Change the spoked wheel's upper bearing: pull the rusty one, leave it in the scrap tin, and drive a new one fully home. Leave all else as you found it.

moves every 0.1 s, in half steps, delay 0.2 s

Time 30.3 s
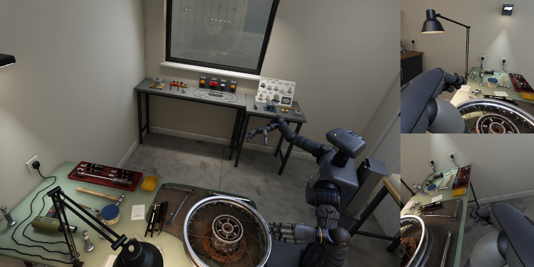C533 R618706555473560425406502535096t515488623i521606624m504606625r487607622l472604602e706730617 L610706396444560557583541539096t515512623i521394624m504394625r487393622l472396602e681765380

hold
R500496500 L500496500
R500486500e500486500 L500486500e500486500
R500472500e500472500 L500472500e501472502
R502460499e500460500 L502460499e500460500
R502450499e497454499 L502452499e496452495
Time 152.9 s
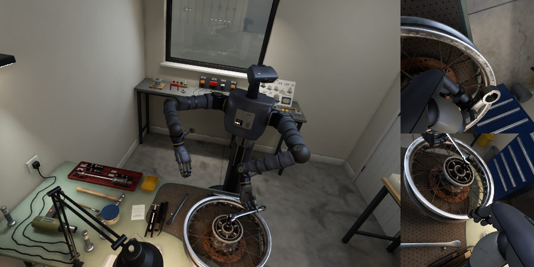C533 R499709478489599513561517423096t515488623i521606624m504607625r488607622l471604602e471660565 L602740441527512405498401487000t516462624i521448626m505448625r488448621l473454608e647664469

L501500477500510500500e524510503
hold
hold
hold
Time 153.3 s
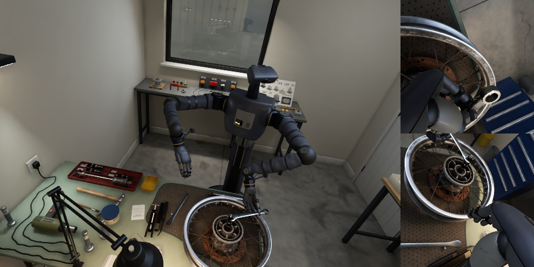C533 R500709478489599513561517423096t515488623i521606624m504607625r488607622l471604602e471660566 L604740437518512402497401487000t516462624i521448626m505448625r488448621l473454608e654665470

R508508499500502500500t500508501i500492501m500491500r500492500l501494503
R521514499500506500500t500511501i500488501m500488500r500488500l501491505
R540522501502512499500t500513501i500487501m500488500r500488500 Lt502458474m500510494r501507496l500499500
R559530506502518499500t499512500i500488500m500488500r500488500l500494503
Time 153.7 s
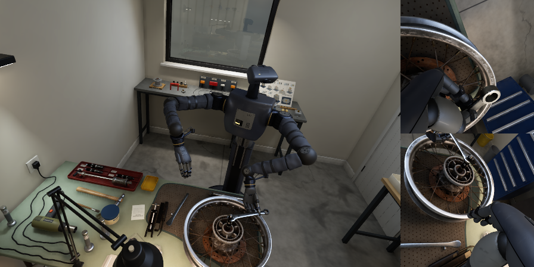C533 R500709478489599513561517423096t515488623i521606624m504607625r488607622l471604602e470660566 L604740437518512402497401487000t516462624i521448626m505448625r488448621l473454608e654665470

R576538506500522500500t500512500i500489500m500488500r500488500l500492503
R587544509500524500500t500506500i500498500m500499500r500494500e509500482
R594546509499526498500t501523498i500489499m500494499r500495500l500492501e514500472
R594546509499526498500t500503500i500498500m500499500
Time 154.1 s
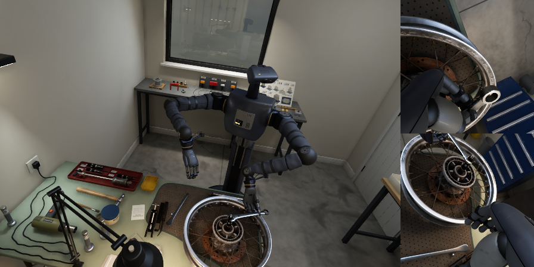C533 R513716480491598515551517415067t515506624i521587626m504588625r488589622l472593608e471661564 L604740437518512402497401487000t516462624i521448626m505448625r488448621l473453608e654665470

R594548509500526500500t501518498i500489499m500492499
R592548510500526500500t499491500i500503500m500498500
R585548508499526498500
R577548504499522498500t499489501
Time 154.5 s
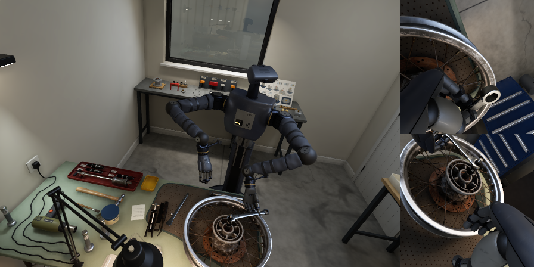C533 R534726483494599516533517407049t515518624i521580625m504584625r488584622l472585609e476663556 L604740437518512402497401487000t516462624i521448626m505448625r488448621l473453608e654665470

R561552501502516499500
R543556496502512499500e532530468
R525560492500508500500e528530476
R513562489e519534487
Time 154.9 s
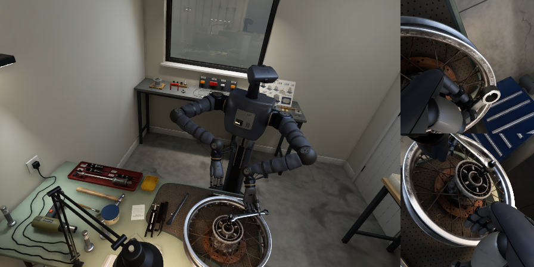C533 R552737484497598517518517403057t515511624i521583625m504583625r488584622l472585609e484670546 L604740437518512402497401487000t516462624i521448626m505448625r488448621l473453608e654665470

R508562487e516538492
R506562485e518536492
R506562485e520534491
R506560485e519534494
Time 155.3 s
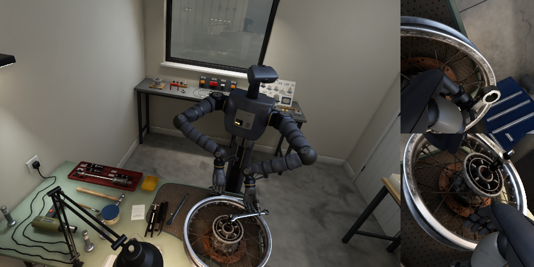C533 R556750482497598517514517403057t515511625i521583625m504583625r488584622l472585609e489677542 L604740437518512402497401487000t516462624i521448626m505448625r488448621l473453608e654665470

R504556488e518532496
R503546491e516526497
R502532493
R501520496
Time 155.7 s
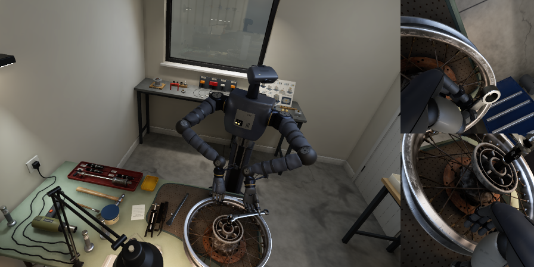C533 R558763480497598517515518403057t515511625i521583625m504583625r488584622l472585609e493685541 L604740437518512402497401487000t516462624i521448626m505448625r488448621l473453608e654665470

R501510496
R499504498
hold
Rt500505500i500495500m500496500r500496500l500494500
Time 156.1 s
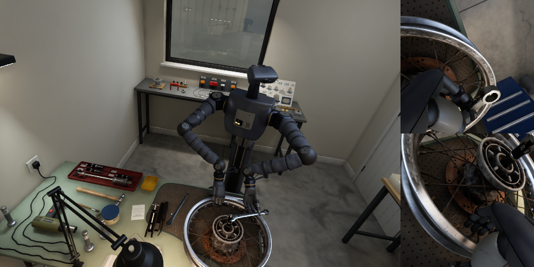C533 R558768479497599517515517403057t515511625i521583625m504583625r488584622l472585609e495687540 L604740437518512402497401487000t516462624i521448626m505448625r488448621l473453608e654665470

Rt500512500i500488500m500488500r500488500l500486500
Rt500512500i500488500r500488500l500487500
Rt500511500i500488500m500488500r500488500l500487500
Rt500511500i500488500m500489500r500488500l500489500
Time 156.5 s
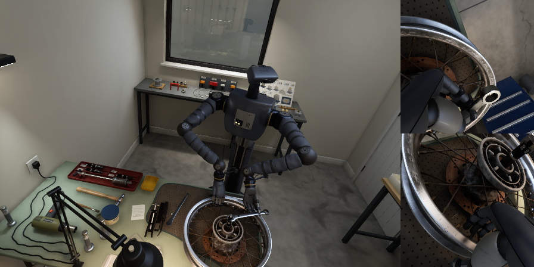C533 R558768479497599517515517403043t515518625i521576625m504576625r488576622l472576609e495688540 L604740437518512402497401487000t516462624i521448626m505448625r488448621l473453608e654665470

Rt500510500i500489500m500489500r500489500l501495500
Rt501503499i500499499m500499499r500496500l501499500
Rt501502498i500500498r500498499
Rt501506498i500498499m500498499r500497499
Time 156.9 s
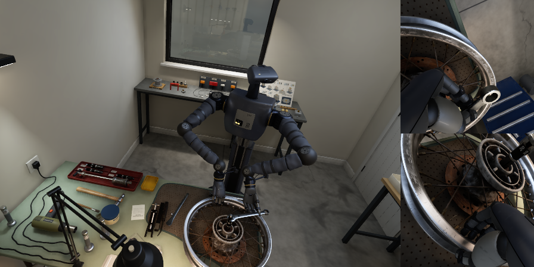C533 R558768478497599516515517403022t515529625i521565626m504567627r488565623l472565609e495687540 L604740437518512402497401487000t516462624i521448626m505448625r488448621l473453608e654665470

Rt500508498i500493499m500494499r500497499l500494500
Rt500507499r500497499
Rt501508499i500493499m500493499
Rt501509498
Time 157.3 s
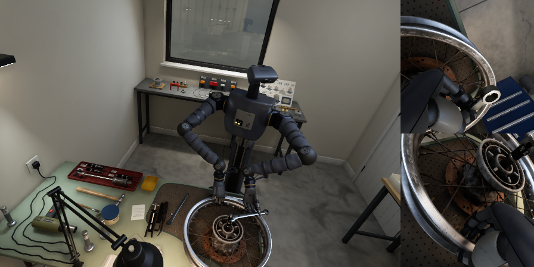C533 R558768478497599516515517403021t515531624i521564625m504568626r488565622l473563609e495687540 L604740437518512402497401487000t516462624i521448626m505448625r488448621l473453608e654665470

Rt501511497
Rt501512497i499492498m501492498 L494498489498504501500
L495498485498508501500
R499506503t501513496i499491497m501491497 L497496478500512500500
R496508501t501514495i500490497 L499496471501516502500
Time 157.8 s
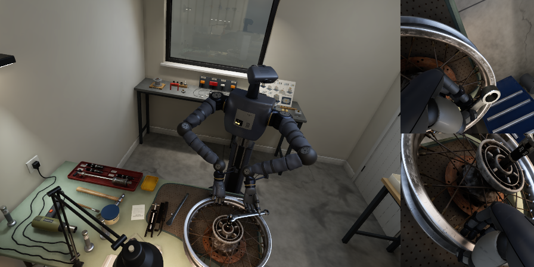C533 R558767478497599516515516402020t515531624i521564626m504567627r488565622l473559609e495687540 L604740436517512402497401487000t516462624i521448626m505448625r488448621l473453608e654665470

R494510502 L500498462499522503500e538500506
Rt500516495i500489497m500490496 L499498458498524501500e549508509
R492512503 L498498456500526500500e546506510
R492514503t500517494i499487496 L496498457500526500500t503458475
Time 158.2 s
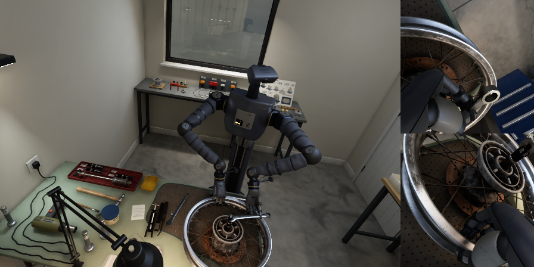C533 R559767478498599515515515402019t517532623i521564626m505567626r488564622l473559609e496688540 L605740432504512401496401488000t516462624i521448626m505448625r488448621l473453608e660664470

R491514503t500519494m500490496 L494498456498526501500e539500510
R489516504 L491496454498526501500e540506512
Rt500520493i499485495m500489496r500498500 L489496453500524500500e528504510
R486518503 L486498452500524500500e523492507
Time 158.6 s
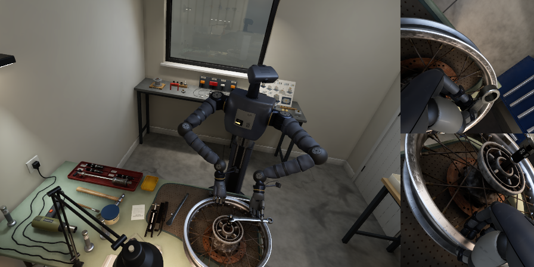C533 R560768478498599514515515402018t517533623i521564626m505567626r488564621l473559609e496688540 L606740426487512402493401489000t516462624i521448626m505448625r488448621l473453608e669665473

R484520503t500522492i499484495m500488496 L484496453498526501500
L480496454498526501500
R482522504t500524491i499483494r500498500 L478498453500526500500
R480524504 L476496453500526500500e512498504
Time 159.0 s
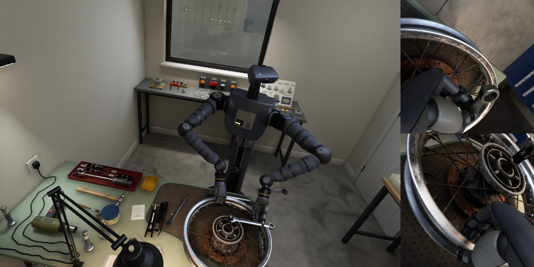C533 R561768478498599514516514402017t517533623i521564626m505567626r488564622l473559609e496688540 L605740419471512405492401490000t516462624i521448626m505448625r488448621l473453608e676665475

Rt501526489i499482494r500496499 L474496454498526501500t506456471i497529484m500512493r500505498e508506504
R476526504 L472496453498526501500
Rt502527488i499481494m500488496r500495498 L468496456500524500500
R472526505 L468498462500520500500
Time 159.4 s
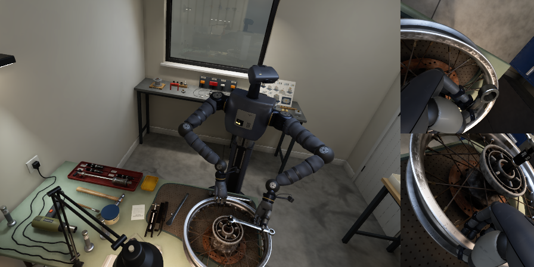C533 R562768478499599513516513402017t517534623i521565625m505567626r487564622l473559609e496689540 L604740413455512412490401492000t517461623i521448626m505448625r488448621l473453608e679666476

R470528506t501528487i499479493m500487495 L470498468500516500500
L472496473500512500500
Rt501530486i499478492 L472496478
hold
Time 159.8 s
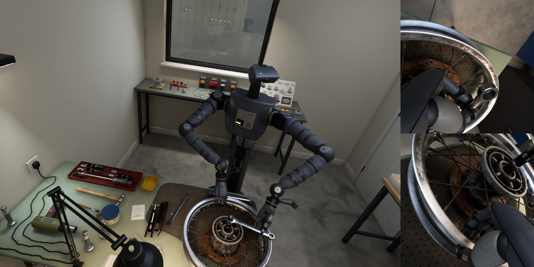C533 R562768477499599512517512402016t519535623i521565626m505567626r487563621l473559609e496689540 L602740409444512418489401493000t517461623i521447626m506447625r487447622l473453608e679664476

Rt501531485i499477492m500486495
Rt501532484
Rt501533483i499476491
L473498482501504502500
Rt501535481i498475490m500485494 L472498480501506502500
L469498477500510500500
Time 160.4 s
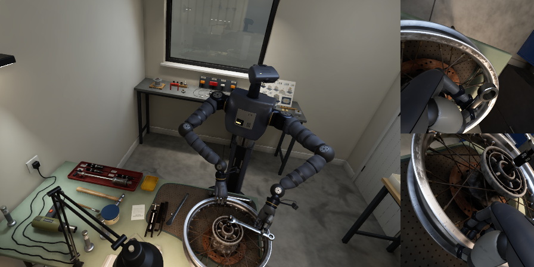C533 R562768477499599512516512402016t520536623i523566626m505567626r487563621l473559609e496689541 L602740408443512418489401493000t517460623i521447626m506447625r487447622l473453608e678663476

Rt500536481i496473490m500484494r501495499 L465498471500514500500
R468530506t500536480 L462498468501516502500
Rt500537479i496472489 L461498466501518502500e478494490
R466530507 L460498467500520500500e473494488
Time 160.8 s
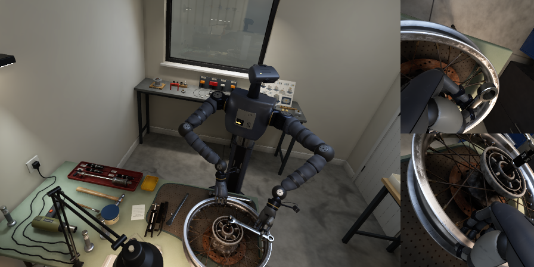C533 R562768477499599511516511402015t521536622i523566626m504567626r487563621l473559609e496689541 L601740406438512422488401494000t517460623i521447626m506447625r487447622l473453608e677662475

R465530508 L458498468500520500500
R464532506 L454500469501520502500
L454498469501520502500
R462532506 L455498471500518500500
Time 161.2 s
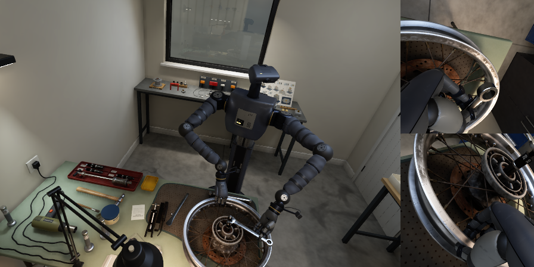C533 R562768477498599511517511402014t521537622i517565625m504567626r488563621l473559609e496689541 L598740402429512430488401495000t517460623i521447626m506447625r487447622l473453608e674661474

L456498475500514500500
L461500479501510502500
L465500484501508502500
L467500488500506500500
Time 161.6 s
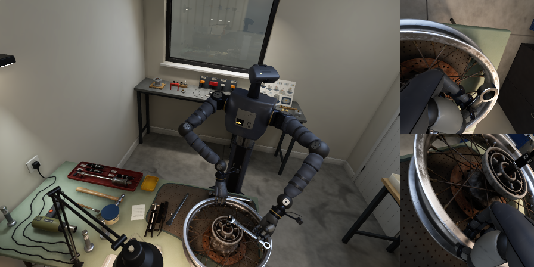C533 R562768477499599511518511402015t521537622i517565625m504567626r488563621l473559609e496689541 L595739399422512438487401497000t517460623i521447626m506447625r487447622l473453608e666656472

L467500488
hold
hold
R466528505 L472500490503500501500
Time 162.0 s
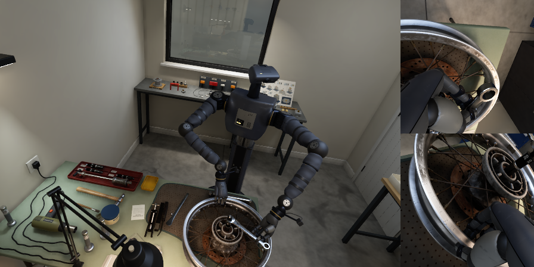C533 R562768477499599511518511402015t521537622i517565625m504567626r488563621l473559609e496689541 L595739398421512440487401498000t517460623i521447626m506447625r487447622l473453608e664655471

R470526504 L473500494503496501500
R475522502 L477502499501492502500
R480516502 L481502506501488502500
R485510501 L484502509501486502500
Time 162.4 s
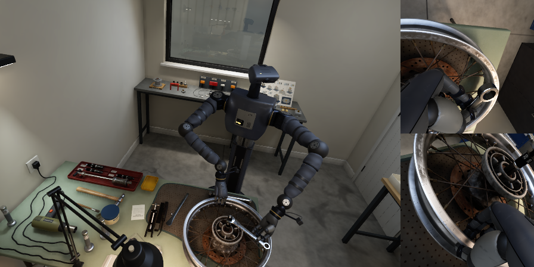C533 R562768477498599511517512402015t521536622i517565625m504567626r488563621l473559609e496689541 L595739398423512437487401497000t517460623i521447626m506447625r487447622l473453608e665655471

R489506499 L485498513501488502500
R491504499 L485496513501490502500
R493502498 L487496513501494502500
L486496509501498502500
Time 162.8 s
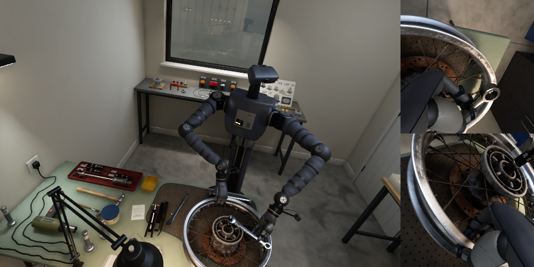C533 R562768477497599513516513402015t520535623i516564625m504566626r488563621l473559609e497689540 L597740399431512429488401496000t518461623i521447626m506447625r487447621l473453608e672661473

R494502500 L485498507
Rt502539479i504475491 L485498507
hold
hold
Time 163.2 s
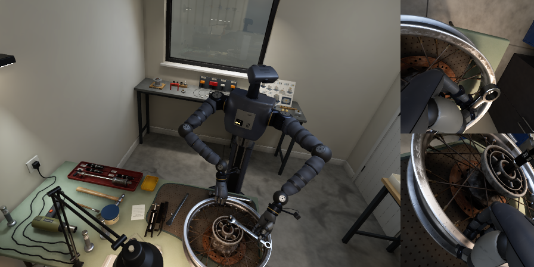C533 R562768477497599513516514402016t519535623i516564625m504566626r488563621l473559609e497689540 L597740400432512428487401496000t518461623i521447626m506447625r487447621l473453608e674662474

Rt501538479i498475490m500486494
Rt501537480i497476490 L489498506
Rt501536481i498477491m500487495 L493498504
Ri501478492 L499498503
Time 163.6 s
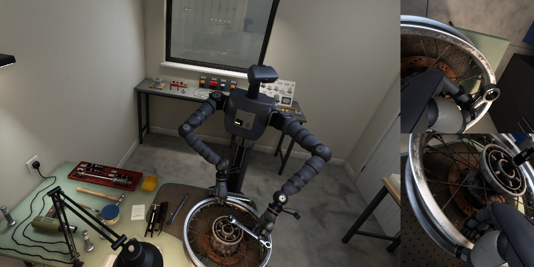C533 R562768477497599513515514402016t521534623i520564625m504566626r488562621l473559609e497689540 L597740400432512428487401496000t518461623i521447626m506447625r487447621l473453608e674662474

L506498498
L513500496
L520500491
L522500491
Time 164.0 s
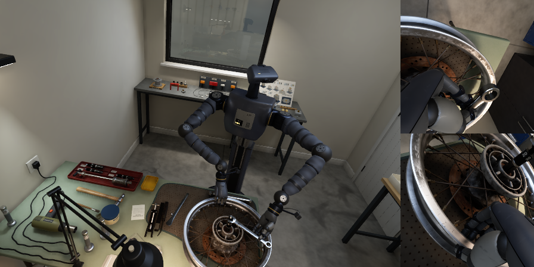C533 R562768477497599513516514402016t521534623i520564625m504566626r488562621l473559609e497689540 L598739400432512428488401496000t517460623i521447626m506447625r487447622l473453608e674662474

L522498489
Rt501528487i500483494m501490496r500497499 L522496489
Rt500510497i500494499m500497499r500499500 L520488491
Rt500499500i500501500m500501500r500501500l500501500 L520476491
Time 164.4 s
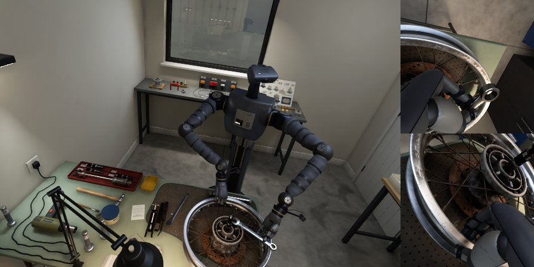C533 R562768477497599514515514402016t521534623i520564625m504566626r488562621l473559609e497689540 L603739398432511428488401495000t517460623i521447626m506447625r487447622l473453608e676660475

Rt500498500i500502500m500502500r500502500l500503500 L520460491
R498504501t500498500i500503500m500504500r500504500l500504500 L518448492e500446506
Rt500497500i500504500m500505500r500505500l500505500 L516444492e510454511
Rt497486501i500512500m500513500r500512500l500516500 L513448496e519472513
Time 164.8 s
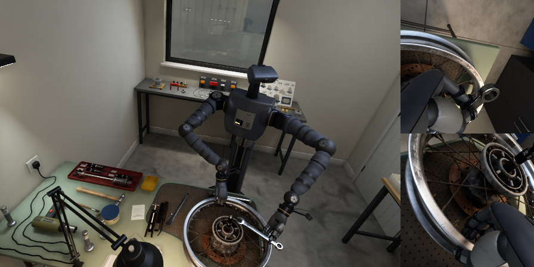C533 R561768477497599516515516402021t521530624i520566625m504567626r488563621l473561609e498689539 L608733396432511428488401495000t517460623i521447626m506447625r487447622l473453608e677654475

R501494502t495480501i501520499m500519500r500513501l499518501 L509462497e516480511
R500484500t495484500i501516499m500522499r500514500l500516500 L506476498e511490507
R499470498i501506500m500518499r500509500 L502488499
R502456499i500498501m500505500l500505499e489470497
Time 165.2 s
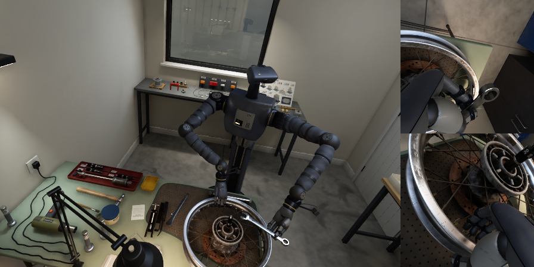C533 R561767477497599517514517403050t518516625i520582625m504580625r488576622l472578610e498688539 L611723395432512428488401495000t517460623i521447626m506447625r487447622l473453608e680646478

R501438502t499499500m500495501l500503500e486460496
R501426502i500498500m500492501e486456496
R500424500e487456498
R500424500m500497500e487458500
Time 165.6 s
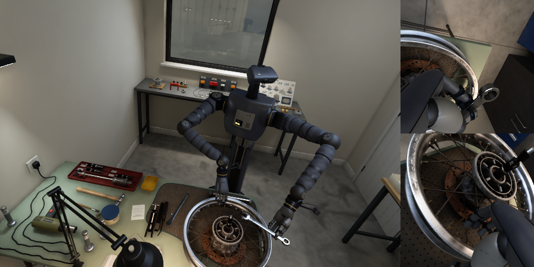C533 R561756477497599517515517403060t515511624i521583626m504588625r488583622l472585609e496682538 L611722394432512428488401495000t517460623i521447626m506447625r487447622l473453608e681646478

R500434500e493464498
R500446500e492468501
R501462502
R501474502
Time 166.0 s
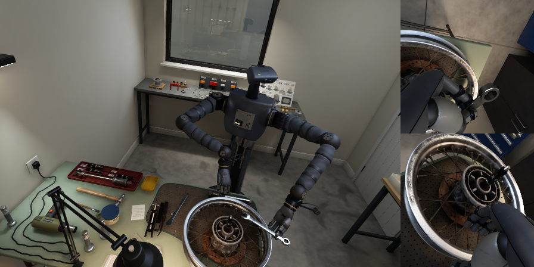C533 R561741477497599517515517403058t515510624i521583625m504583625r488583622l472585609e493673538 L611722394432512428488401495000t517460623i521447626m506447625r487447622l473453608e681646478

hold
R498498501
hold
R500500500
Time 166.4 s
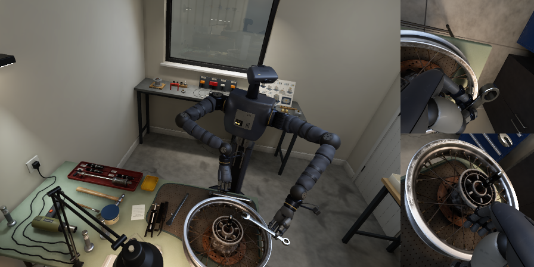C533 R561736477497599517515517403058t515510624i521583625m504583625r488583622l472585609e492670538 L611722394432512428488401495000t517460623i521447626m506447625r487447622l473453608e681646478

hold
Rt500498501i500503501m500496499
Rt500492501i498510501m500483491r500488497l501494500
Rt500484500i496517499m501464471r501465480l504472495
Rt500481499i495518498m502466461r502460460l507455475
Rt500485498i496513497m502479461r502472450l505463457
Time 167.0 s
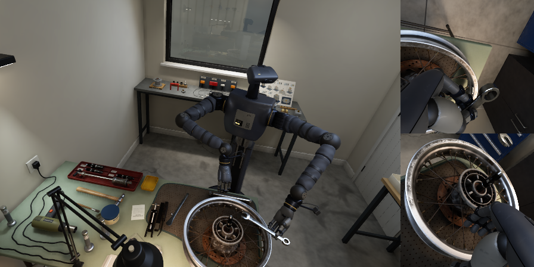C533 R561736477497598517515517403059t515508625i521587626m504577623r488581621l473584610e493670538 L611722394432512428488401495000t517460623i521447626m506447625r487447622l473453608e681646478

Rm501494480r501490465l502481459
Rm500498492l500498474
Rm500500496r500500495l500500493
R499498503t500503501i500497500l501501496
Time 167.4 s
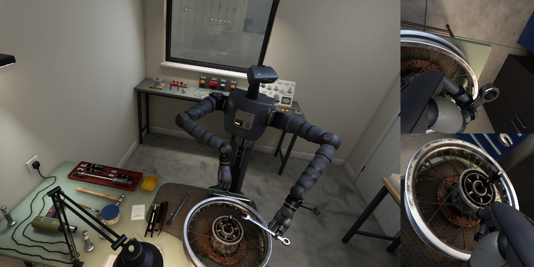C533 R561736477497598517515517403070t515488623i515603625m506543579r490540571l479538570e493670538 L611722394432512428488401495000t517460623i521447626m506447625r487447622l473453608e681646478

R493492504t500511501i500489500 L497500511
R488482508t500511501m500500499 L496498525
R478468518t500512500 L494498544
R468452523500502500500t500509496i500492489 L491496562e554542524
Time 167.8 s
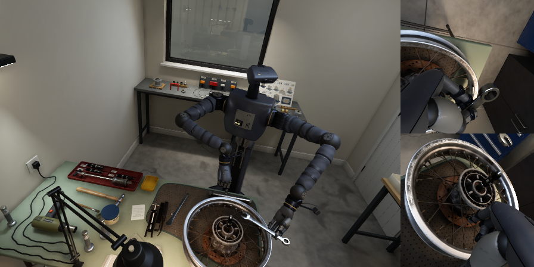C533 R561735477497598517515517403064t515491624i515596627m506543575r490540566l479539560e492670538 L611722395432512428488401495000t517460623i521447626m506447625r487447622l473453608e682647479

R458442526498510501500t500511490i500488482 L488494580e564550534
R449440525496522501500t501512483i501489484 L488492590e556540534
R445444518494536502500t501509486i501491491 L487492593
R443450513492546503500t501511491i501497498 L485492594
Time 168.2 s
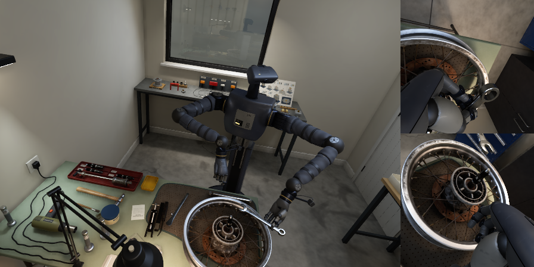C533 R554726482498599516511516402041t515507621i515581616m506543575r490540566l479539560e485664544 L609722408432512428488401495000t517460623i521447626m506447625r487447622l473453608e693655484

R443456506492556503500t500504497i501495500e489468516 L482496592
R443460500491562505500t500503499 L477498590502504499500
R443462500491564505500i500498499 L466500583502508499500
R443462500491564503500t500507498i501494497m500500498r500500498l500500498 L456500576504512499500
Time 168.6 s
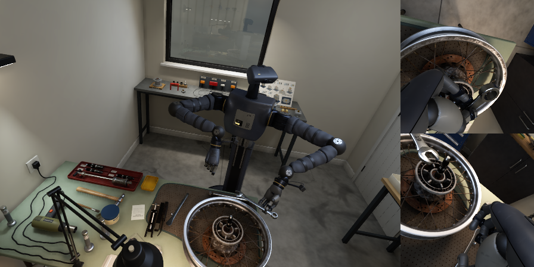C533 R542715485501599511477511403024t517519607i517574608m506543575r490540566l479539560e480658550 L606720429432512427488401495000t517460623i521447626m506447625r487447622l473453608e700659489

R449466500491556505500t500501500i500499500m500500499r500500501l500500499 L443504569505516496500
R458474501493548504500t500504499i500495499m500500498r500500499l500500499 L435504564505518496500
R470482499495534504500t500499501i499503502m500500501r500500501l500500501e503486497 L430504561505518496500
R483488499497520503500e505486496 L431506559505518496500
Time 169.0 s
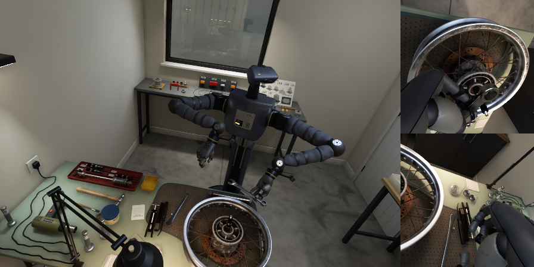C533 R529706485502600503435503424018t516523606i517569606m506543573r490540565l479539559e480654551 L596721446427515434485401494000t517460623i521447626m506447625r487447622l473453608e698660487

R492494501498510501500 L429504553504516499500
R498498501 L425502546504512499500
L419500535502508499500
L418500527502504499500
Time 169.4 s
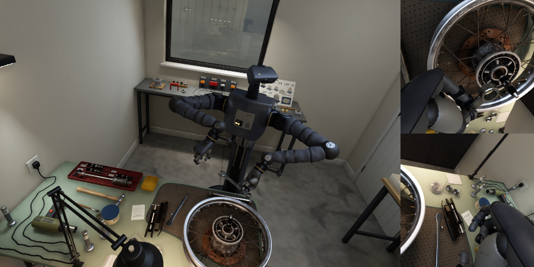C533 R525703484500600499422500437020t516522606i517571608m506543574r490540566l479539560e480652551 L580722459419519444482402493000t517460623i521447626m506447625r487447622l473453608e685660479

L416500521
L416500519e406502476
L415498518e405498485
L417498517
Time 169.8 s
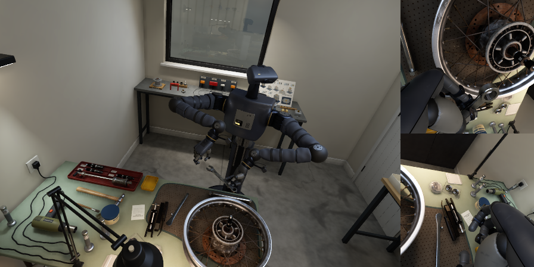C533 R525703484500600499422500437020t516522607i517571608m506543574r490540566l479539560e481652551 L562722466417520448481402493000t517460623i521447626m506447625r487447622l473453608e665661471

L425498516
L437498514
L456498508
L475498506
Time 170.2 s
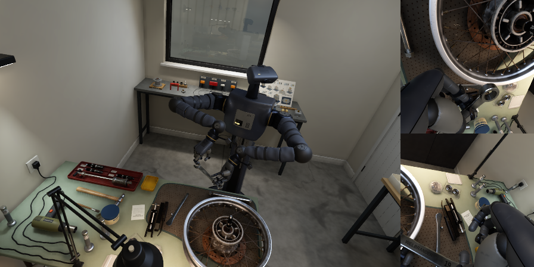C533 R525703484500600499422500437020t516522607i517571608m506543574r490540566l479539560e481652551 L544722470417520447481402493000t517460623i521447626m506447625r487447622l473453608e645662469

L489498504
hold
hold
hold
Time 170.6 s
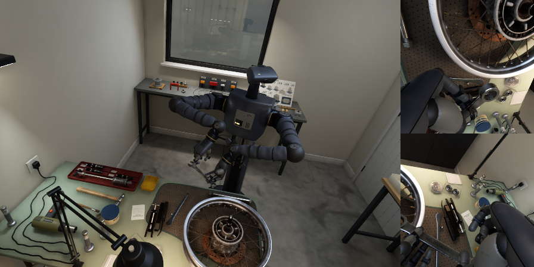C533 R525703484500600499422500437020t516522607i517571608m506543574r490540566l479539560e481652551 L537722471417520447481402493000t517460623i521447626m506447625r487447622l473453608e638662470

hold
L500500500
L500502500
hold
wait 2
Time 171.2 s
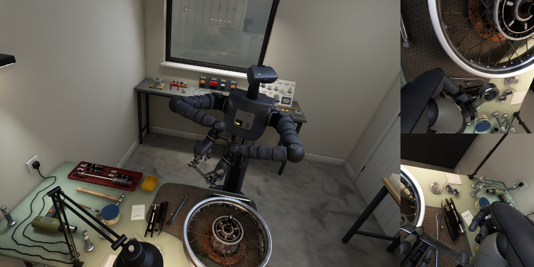C533 R525703484500600499422500437020t516522607i517571608m506543574r490540566l479539560e481652551 L536723471417520448481402493000t517460623i521447626m506447625r487447622l473453608e638662470

R502510499
R502522499
R504538499
R504550499503500501500
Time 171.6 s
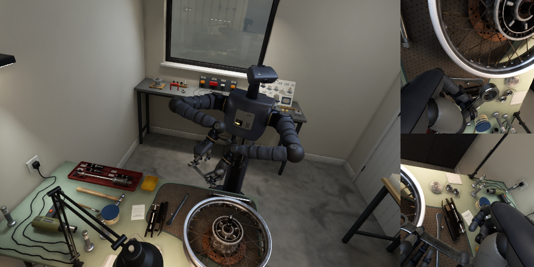C533 R525705484500600500422500437020t516522607i517571608m506543574r490540566l479539560e481652550 L536723471417520448481402493000t517460623i521447626m506447625r487447622l473453608e638662470

R504554499
R504552499
R502542499
R500532500
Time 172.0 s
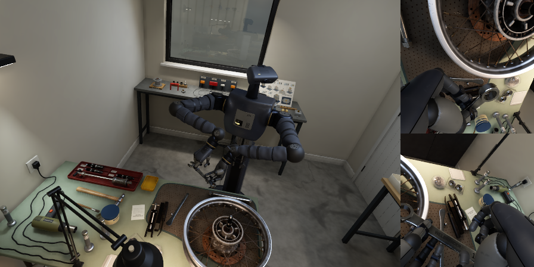C533 R526716484500600501422500437020t516522607i517571608m506543574r490540566l479539560e481658549 L536723471417520448481402493000t517460623i521447626m506447625r487447622l473453608e638662470

R501526502e501508497
R501520502
R500512500
R502508499
